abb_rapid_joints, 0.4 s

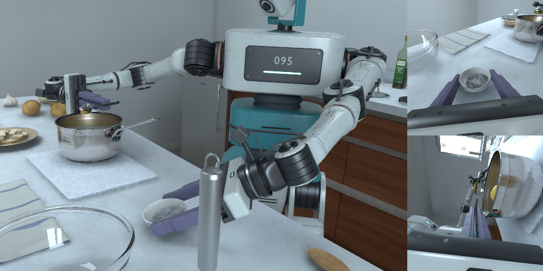R joints 117 134 -112 85 -19 103 -4, 207 -483 1031, 53 85 0, -1 0 -100, 6. L joints 81 -17 -107 11 -14 64 -80, 594 -213 929, -5 -87 -48, -99 -1 12, 82. Torso joints 332. Camera 1238 -60 1294, -94 -13 -30, -15 99 4
T_ROB_R: MoveAbsJ [116.9,134.2,-112.3,84.9,-19.1,103.0,-3.6], vmax, fine, tool0;
T_ROB_R: g_MoveTo 6.5;
T_ROB_L: MoveAbsJ [81.2,-17.0,-106.9,10.7,-14.3,63.5,-80.2], vmax, fine, tool0;
T_ROB_L: g_MoveTo 82.4;
Set_torso [332.2];

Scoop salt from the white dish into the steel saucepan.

T_ROB_R: MoveAbsJ [116.9,134.2,-112.1,85.1,-19.3,102.9,-3.5], vmax, fine, tool0;
T_ROB_R: g_MoveTo 0.0;
T_ROB_L: MoveAbsJ [81.4,-16.2,-107.0,12.3,-14.2,62.6,-80.0], vmax, fine, tool0;
T_ROB_L: g_MoveTo 76.0;
